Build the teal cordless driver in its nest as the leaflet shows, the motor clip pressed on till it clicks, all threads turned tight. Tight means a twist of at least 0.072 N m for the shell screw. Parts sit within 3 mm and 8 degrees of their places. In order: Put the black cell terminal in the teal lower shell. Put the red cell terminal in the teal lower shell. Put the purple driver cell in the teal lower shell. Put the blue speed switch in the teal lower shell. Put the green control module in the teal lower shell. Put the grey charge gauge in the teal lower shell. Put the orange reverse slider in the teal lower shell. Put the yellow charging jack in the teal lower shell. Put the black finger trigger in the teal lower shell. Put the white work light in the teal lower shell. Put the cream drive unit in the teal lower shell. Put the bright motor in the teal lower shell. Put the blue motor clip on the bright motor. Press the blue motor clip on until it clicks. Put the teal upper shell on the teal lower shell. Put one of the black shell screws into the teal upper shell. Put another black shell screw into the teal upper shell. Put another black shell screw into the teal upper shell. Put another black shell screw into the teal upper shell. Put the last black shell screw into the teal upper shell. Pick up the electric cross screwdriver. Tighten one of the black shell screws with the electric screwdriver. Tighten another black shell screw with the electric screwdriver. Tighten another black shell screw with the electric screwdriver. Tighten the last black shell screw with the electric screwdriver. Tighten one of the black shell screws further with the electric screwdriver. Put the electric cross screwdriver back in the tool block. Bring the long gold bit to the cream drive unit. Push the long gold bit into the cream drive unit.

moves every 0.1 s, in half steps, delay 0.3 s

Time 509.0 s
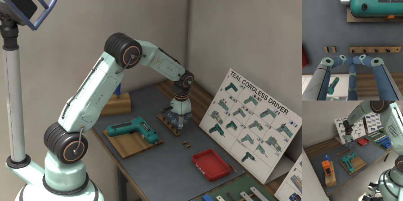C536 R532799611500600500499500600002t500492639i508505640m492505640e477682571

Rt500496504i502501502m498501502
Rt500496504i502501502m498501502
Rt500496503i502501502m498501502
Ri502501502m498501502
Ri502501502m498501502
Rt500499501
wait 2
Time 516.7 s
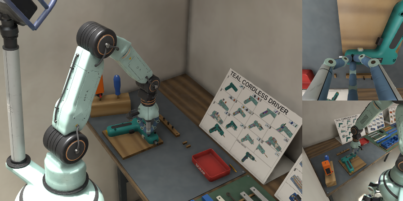C536 R498796598500600500499500600005t500490646i510505647m491506647e456666560

hold
hold
hold
R500502500
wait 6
R500502500
hold
hold
hold
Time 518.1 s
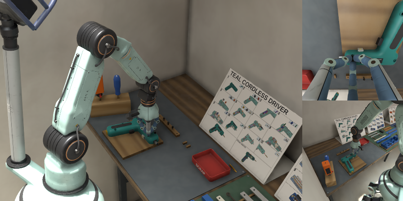C536 R498796598500600500499500600005t500490646i510505647m491506647e456666560

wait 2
R500502500
hold
R500500500501500502500
R500500500
hold
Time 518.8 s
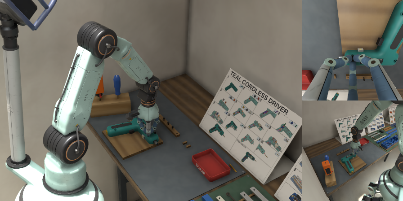C536 R498797598500600500499500600005t500490646i510505647m491506647e457666560

hold
R500502500
R500504500
R500504500
hold
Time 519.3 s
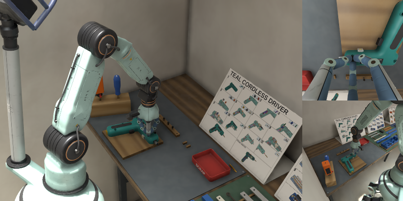C536 R498797598500600500499500600005t500490646i510505647m491506647e457666560

R500502500
hold
hold
hold
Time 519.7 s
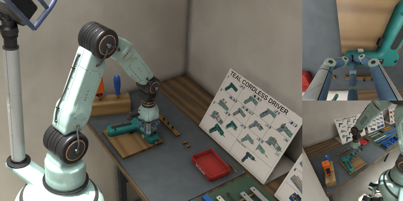C536 R498798598500600500499500600005t500490646i510505647m491506647e457667561

hold
Rt500493500i504502500m496502500
Rt500495499
Rt500495499i504502500m496502500
Rt500498500i503502500m497502500
Rt500500501i501501500m498500500
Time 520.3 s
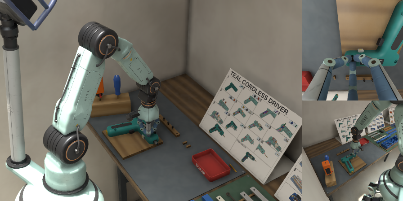C536 R498798598500600500499500600009t500487646i511506647m490507647e457667561

Rm499500500
Ri499500500
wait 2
R500492500
R500484500
R502480506
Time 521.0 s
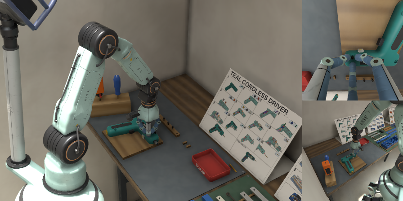C536 R498798598500600500499500600015t500485646i514508647m487508647e457667561

R508478514
R518484536
R531492559
R543504580
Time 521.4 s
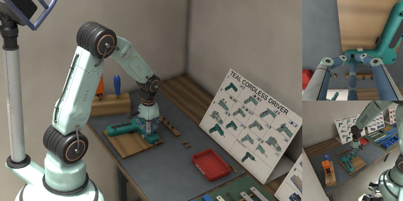C536 R498795598500600500499500600015t500485646i513508647m487508647e456666560

R550512592
R551516594
R546516587
R539516575
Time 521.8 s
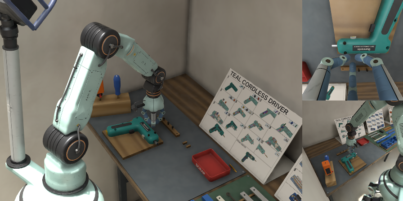C536 R504793610500600500499500600015t500485646i513508647m487508647e460670565

R531514559
R521514537
R510514520
R503508507
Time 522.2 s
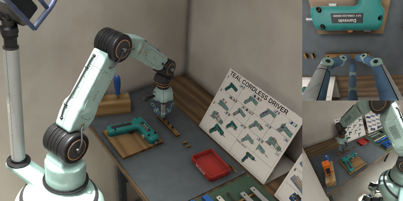C536 R515797629499600499499501600015t500485646i513508647m487508647e468681577

hold
hold
R499504498
R497508497
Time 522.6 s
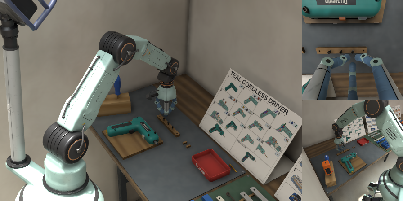C536 R518799634500600500499500600015t500485646i513508647m487508647e471685581

R492516495
R490520495
R492524495
R495522498
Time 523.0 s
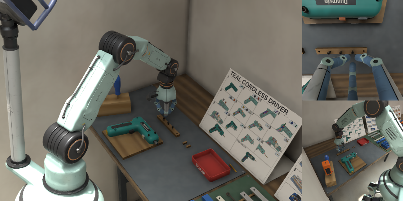C536 R517800634500600500499500600015t500485646i513508647m487508647e471685581

R497516499
R499512498
R500506500
hold
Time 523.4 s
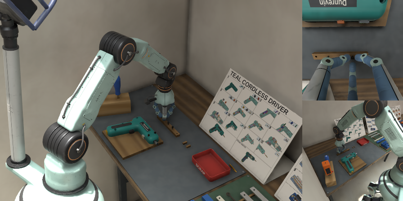C536 R515805633500600500499500600015t500485646i513508647m487508647e471686582

hold
hold
Rt500505500i495497499m504497500
hold
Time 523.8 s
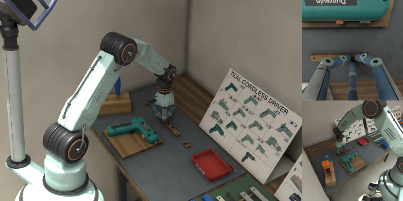C536 R515806633500600500499500600015t500485646i513508647m487508647e472687582

Ri496498500m504497500
hold
Rt500502500i498499500m504498499
Rt500503500i497498499m506498498
Rt500504500i496498499m507497497
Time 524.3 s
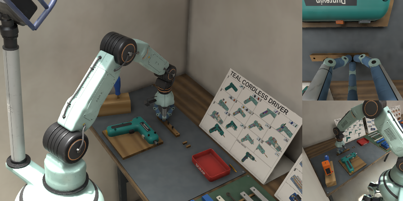C536 R515806633500600500499500600007t500489647i510506647m489506647e472687582

Rt500505500i495497498m508497497
Rt500505498i494497497m507496496
Rt500505497i493497496
hold
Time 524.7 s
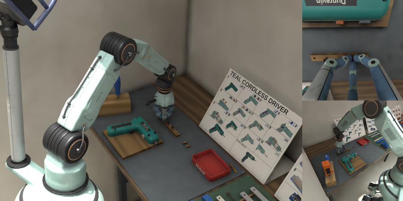C536 R515806633500600500499500600005t500490648i510506648m491506647e472687582

hold
R500496500
R500490500
R500486500
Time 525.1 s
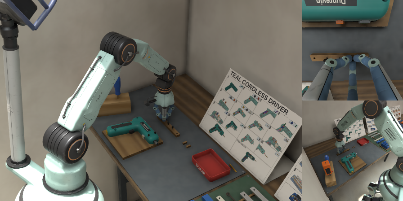C536 R515806633500600500499500600005t500490647i509506647m492505647e472687582

R499482498
R493480498
R481476496
R456470491
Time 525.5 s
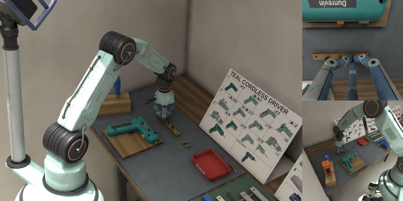C536 R515804633500600500499500600005t500490647i509506647m491505647e471686582

R431466488
R411464485
R403466481
R410474483
